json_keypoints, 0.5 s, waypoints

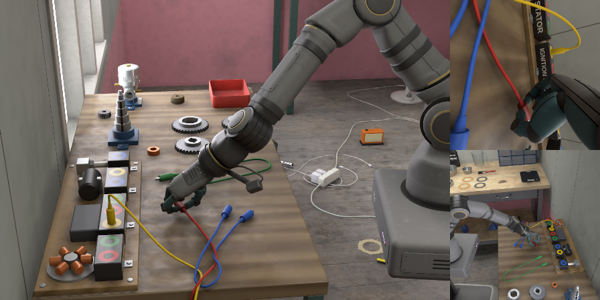R 559 101 11, 27 -40 -88, 83 55 0, 4, tips 15 26 90, 16 49 91, 5 37 56. Camera 371 1163 645, 9 -90 -43, -100 -9 0
{"arm": {"points": [527.0, 148.6, 116.7, 549.0, 94.2, 11.3, 568.8, 107.4, 11.3], "thumb": [15.3, 26.3, 89.6], "index": [15.8, 48.7, 91.0], "middle": [5.4, 36.8, 56.4]}}

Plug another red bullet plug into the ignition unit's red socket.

{"arm": {"points": [538.6, 140.8, 156.0, 560.2, 105.4, 42.9, 578.6, 112.6, 45.9], "thumb": [15.3, 30.3, 88.6], "index": [16.8, 43.7, 90.0], "middle": [5.4, 37.8, 52.9]}}
